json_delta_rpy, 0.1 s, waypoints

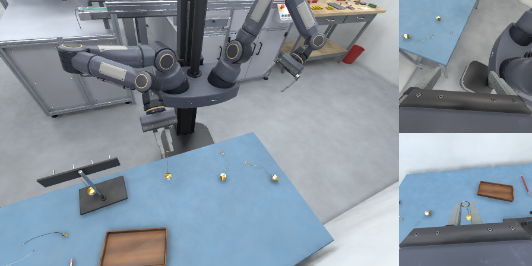R 535 -272 218, 81 9 -58, 11 -99 0, 19. L 289 291 243, 13 -67 -73, -93 -34 14, 110. Camera 869 -320 724, -57 27 -77, 30 95 10

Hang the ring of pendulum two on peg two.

{"right": {"position": {"x": -15.4, "y": -33.6, "z": -1.2}, "rotation": {"roll": -0.5, "pitch": 2.5, "yaw": -0.2}, "grip": 0.09}, "left": {"position": {"x": -0.1, "y": 0.3, "z": 0.0}, "rotation": {"roll": 0.0, "pitch": -0.3, "yaw": 0.0}}}
